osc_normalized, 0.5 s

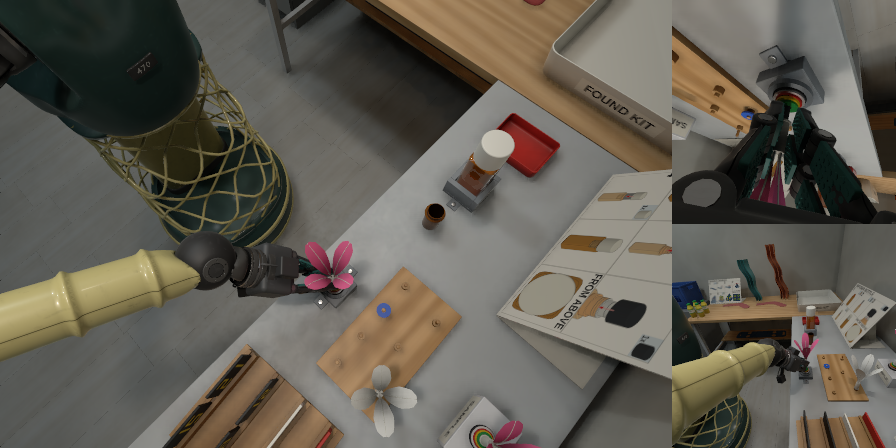R 719 -60 82, 49 47 -73, -68 73 1, 13. Camera 860 -122 784, -26 22 -94, 74 67 -5

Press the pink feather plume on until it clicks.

[0.003, 0.000, -0.072, 0.000, 0.000, 0.000, 1.00]
